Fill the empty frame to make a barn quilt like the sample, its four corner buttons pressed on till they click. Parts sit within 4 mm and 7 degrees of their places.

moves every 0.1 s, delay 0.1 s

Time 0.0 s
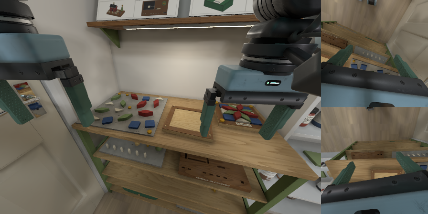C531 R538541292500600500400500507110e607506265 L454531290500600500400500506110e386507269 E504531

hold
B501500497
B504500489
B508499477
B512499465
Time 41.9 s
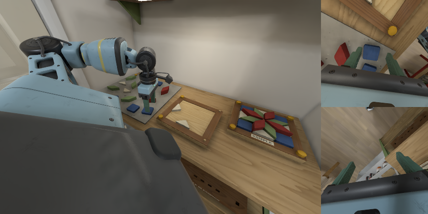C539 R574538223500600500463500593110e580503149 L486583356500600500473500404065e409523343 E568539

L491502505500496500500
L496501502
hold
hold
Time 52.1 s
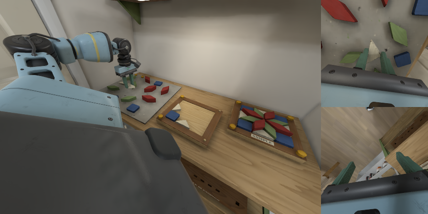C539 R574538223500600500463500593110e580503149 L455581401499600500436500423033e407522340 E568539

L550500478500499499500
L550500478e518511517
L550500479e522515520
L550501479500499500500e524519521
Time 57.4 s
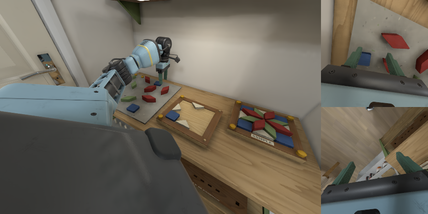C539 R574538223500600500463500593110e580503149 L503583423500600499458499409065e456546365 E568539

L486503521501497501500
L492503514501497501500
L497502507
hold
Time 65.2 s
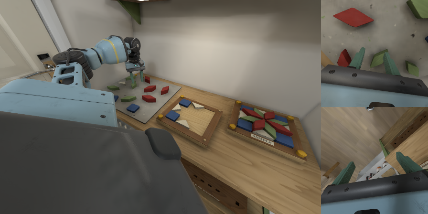C539 R574538223500600500463500593110e580503149 L459583421501600500407501463050e421535354 E568539

L482503513500506501500
L490503507501504501500
L496501503
hold
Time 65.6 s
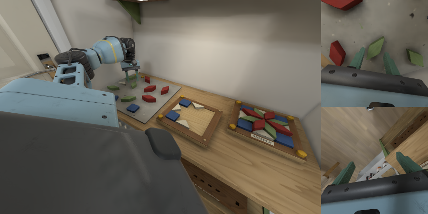C539 R574538223500600500463500593110e580503149 L453584425500600500405500469050e421535354 E568539

hold
hold
L500511500
L500520500
L500517500
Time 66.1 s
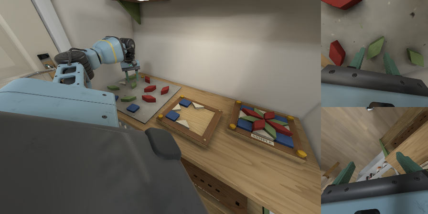C539 R574538223500600500463500593110e580503149 L453587425500600500405500469050e421535354 E568539

L501508500
L500503500
hold
hold
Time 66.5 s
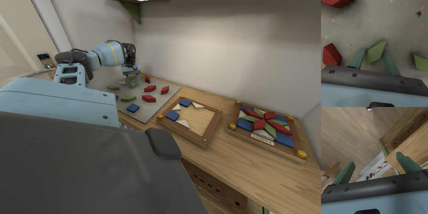C539 R574538223500600500463500593110e580503149 L453591425500600500405500469050e421535354 E568539

L500500500499500500460
L500500500499500500460
L500500500500501500460
L500500500500501500464
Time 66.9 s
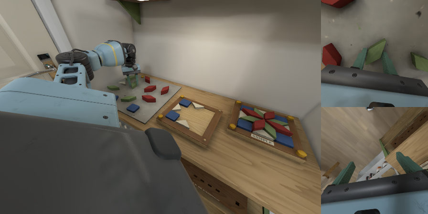C539 R574538223500600500463500593110e580503149 L453591425500600500405500469036e421535354 E568539

L500500500500500500500
hold
hold
L500488500
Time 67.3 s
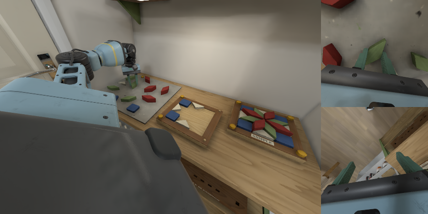C539 R574538223500600500463500593110e580503149 L453591425500600500405500469035e422535354 E568539

L502477498e500501500
L512474490500501500500e497499497
L525478480500502500500e497499499
L534487473500502500500
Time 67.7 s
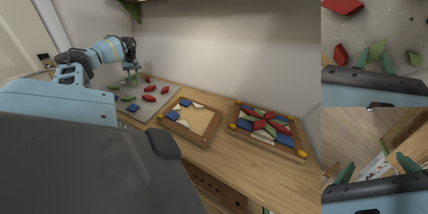C539 R574538223500600500463500593110e580503149 L459581421500600500404500470035e421535354 E568539

L540495470500502500500
L541500468499502500500
L542501468499502499500
L542500468500503499500
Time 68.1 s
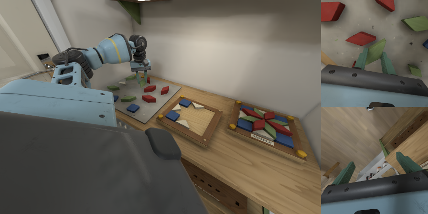C539 R574538223500600500463500593110e580503149 L476580407500600500404500473035e421535354 E568539

L541500468
L541500468499502500500
L541500468499502500500
L542500468500502500500
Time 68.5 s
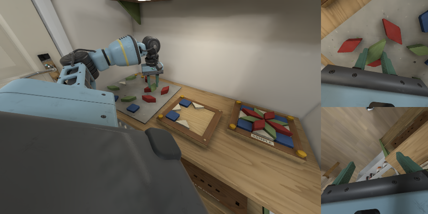C539 R574538223500600500463500593110e580503149 L492580395500600500403500476035e425536356 E568539

L541500468500503500500
L541500469
L541500469499502499500
L541501469499502499500
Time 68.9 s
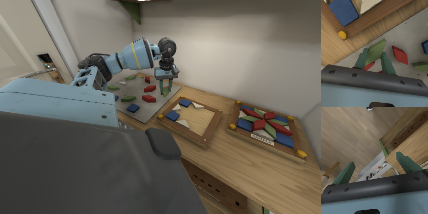C539 R574538223500600500463500593110e580503149 L510580382500600500402500479035e435541361 E568539

L541500469500503500500
L541500468e541511507
L541500469500502500500e540507505
L535501473500503499500e537508502
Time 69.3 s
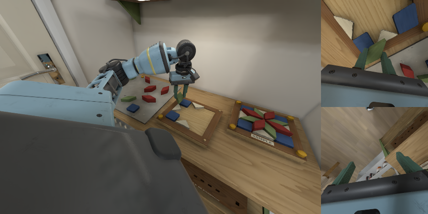C539 R574538223500600500463500593110e580503149 L530579366500600500401500483035e455547365 E568539

L528503478e531509500
L520504485499501500500e522506499
L513505490499502500500e512502500
Le504501500
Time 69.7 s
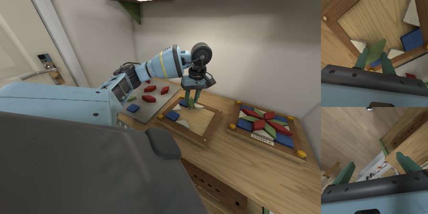C539 R574538223500600500463500593110e580503149 L539581359500600500401500486035e465550365 E568539

L501501499
hold
hold
L500505500
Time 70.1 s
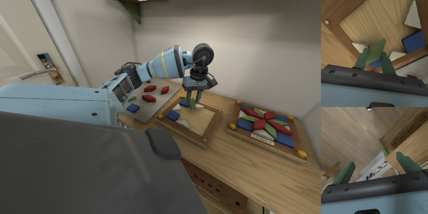C539 R574538223500600500463500593110e580503149 L539581359500600500401500487035e466550365 E568539

L500509500500499500500
L500510500
L500509500
L500508500
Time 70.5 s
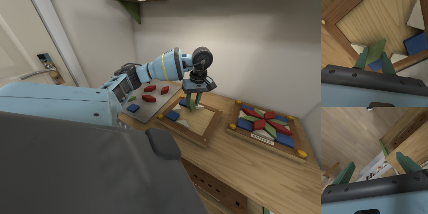C539 R574538223500600500463500593110e580503149 L539585359500600500401500486035e465551365 E568539

L500507500
L501505501
L501504503
hold
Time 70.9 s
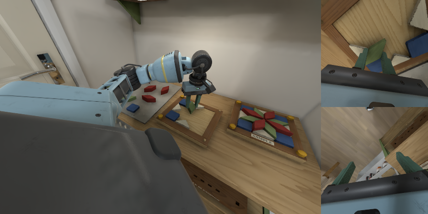C539 R574538223500600500463500593110e580503149 L540588359500600500401500486035e464552365 E568539

hold
hold
L501501500501500500510
hold
L500501500500500500500
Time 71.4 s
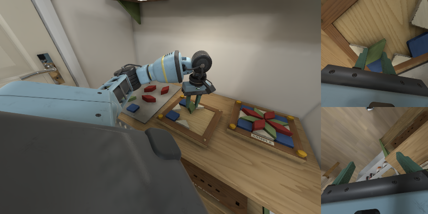C539 R574538223500600500463500593110e580503149 L540588359500600500401500486045e465552365 E568539

hold
L498495501500496500504
L494486503500489500500
L482484508500485500500
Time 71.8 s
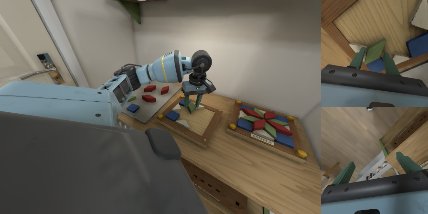C539 R574538223500600500463500593110e580503149 L539585360500600500402500479049e464551365 E568539

L465490516500483500500
L453496522500483500500
L449498523499483500500
L450499522499483500500
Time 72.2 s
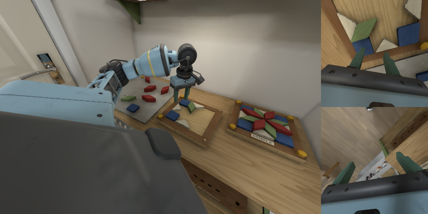C539 R574538223500600500463500593110e580503149 L521582368500600500411500455049e445545363 E568539

L451500522500483500500
L451500523500483500500
L450500523500482500500
L450500523500482501500e463482480
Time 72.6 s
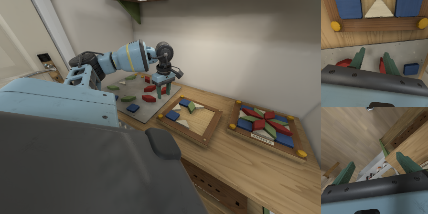C539 R574538223500600500463500593110e580503149 L499582378501600500426501433049e425536356 E568539

L450500523500483501500e466486479
L451500523500483500500e470488479
L450500523500483500500e473489479
L450500523500483500500
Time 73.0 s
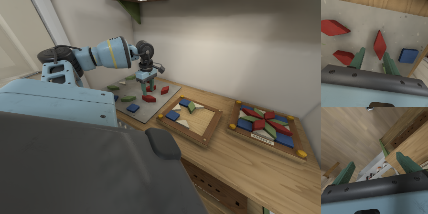C539 R574538223500600500463500593110e580503149 L478582388500600500445500416049e412530347 E568539

L451500523500483500500
L451500523500483500500
L450500523500483500500
L450500523500483500500e489498489
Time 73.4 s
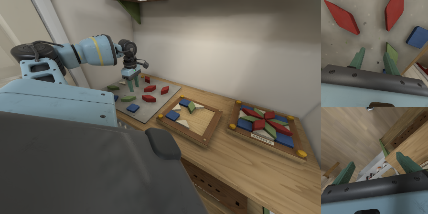C539 R574538223500600500463500593110e580503149 L459582397500600500466500406049e406527341 E568539

L450500523500483501500e492501492
L451500523500483501500e495500495
L451500523500483500500e497500497
L454501521500483500500e499501499
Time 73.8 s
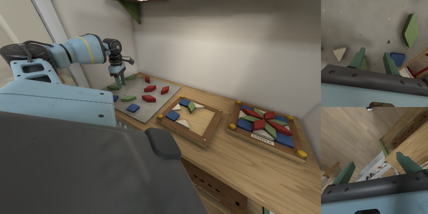C539 R574538223500600500463500593110e580503149 L437583406500600500491500400049e402527337 E568539

L461502518500482500500
L471503514500484501500
L481504509501487501500
L489503505501492500500
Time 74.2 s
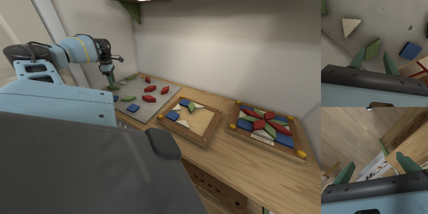C539 R574538223500600500463500593110e580503149 L421584414500600500517500401049e403527338 E568539

L495501502500496500500
hold
hold
hold
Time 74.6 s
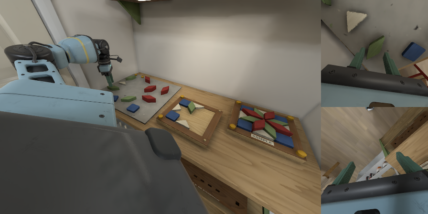C539 R574538223500600500463500593110e580503149 L420584414500600500521500402049e403528339 E568539

L501510500
L502519501500501500500
L502516501
L501508500
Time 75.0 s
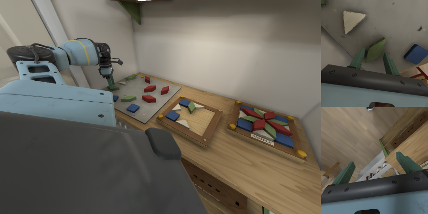C539 R574538223500600500463500593110e580503149 L420590414500600500520500402049e403529339 E568539

L501503499
hold
hold
L500500501500500500460
L500500500500500500460
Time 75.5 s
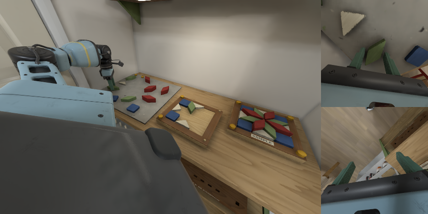C539 R574538223500600500463500593110e580503149 L421590414500600500520500402049e403529339 E568539

L500500500500500500460
L500500500500500500464
hold
hold
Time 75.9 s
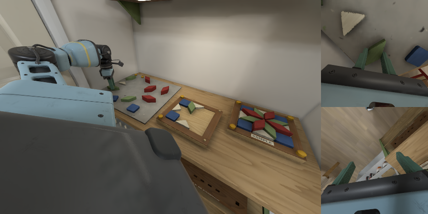C539 R574538223500600500463500593110e580503149 L421590414500600500520500402035e403529339 E568539

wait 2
L500488500
L502476498e499496497
L514474490e496494493
L529479482500501500500e495492492
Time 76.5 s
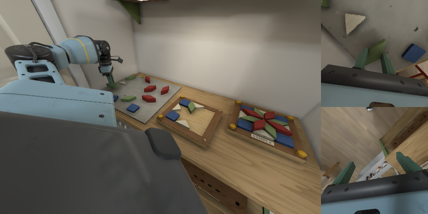C539 R574538223500600500463500593110e580503149 L423583413500600500520500402035e402527338 E568539

L538488476e495492492
L543496473500501500500e496495494
L545499472e498497497
L546500472e501498501
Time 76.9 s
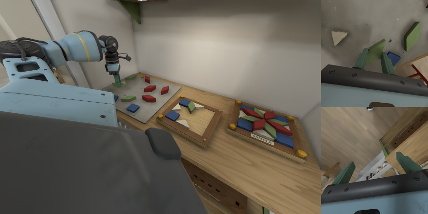C539 R574538223500600500463500593110e580503149 L441579402499600501518501402035e401524335 E568539

L546501472e504499504
L546500472499501500500e506499506
L546500472e508501509
L545500472e511502512
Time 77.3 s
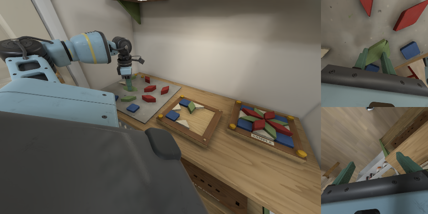C539 R574538223500600500463500593110e580503149 L458579391499600500518500402035e402524337 E568539

L545500472500501499500e513504514
L545500472e517506517
L545500473e520507519
L545501473499501500500e524511522
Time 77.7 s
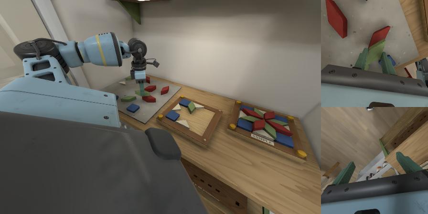C539 R574538223500600500463500593110e580503149 L480579378500600501517501401035e410526345 E568539

L545500472e528516524
L546500472500501500500
L546500473
L545500473
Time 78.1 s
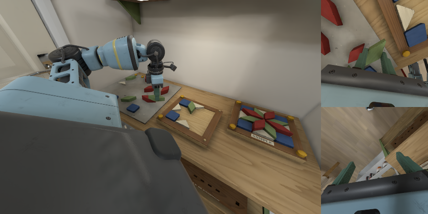C539 R574538223500600500463500593110e580503149 L498580367499600500515501401035e420532353 E568539

L545500473500501499500
L544501473
L539502476499501500500
L532502481
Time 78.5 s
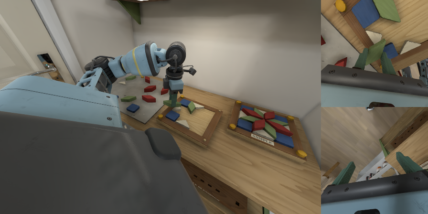C539 R574538223500600500463500593110e580503149 L517580356500600500514500401035e440543362 E568539

L522503487500501500500
L514503491
L506502495
L502501499
